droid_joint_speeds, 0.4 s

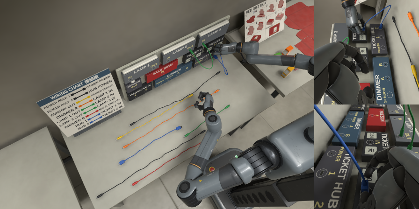R joints 63 55 -84 78 30 13 -6, 759 -126 150, 81 14 -57, -1 97 23, 15, tips 17 25 107, 26 68 109, 6 44 74, -13 40 66. L joints -2 69 -38 139 -19 -40 21, 493 175 167, 74 26 -62, -48 85 -22, 14, tips 18 -25 107, 26 -68 109, 6 -44 75, -13 -40 66. Torso joints 642. Base. Camera 95 638 1279, 38 -19 -90, -45 -89 0

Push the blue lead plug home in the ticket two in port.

[-0.09, 0.07, 0.09, 0.13, -0.03, -0.06, -0.04, 0.84, 0.000, 0.000, 0.000, 0.000, 0.000, 0.000, 0.000, 0.000, 0.003, 0.000, 0.000, 0.000, -0.01, 0.00, 0.01, -0.01, 0.00, 0.01, 0.00, 0.85, 0.000, 0.000, 0.000, 0.000, 0.000, 0.000, 0.000, 0.000, 0.000, 0.000, 0.000, 0.000, 0.000, 0.000, 0.000, -0.002]
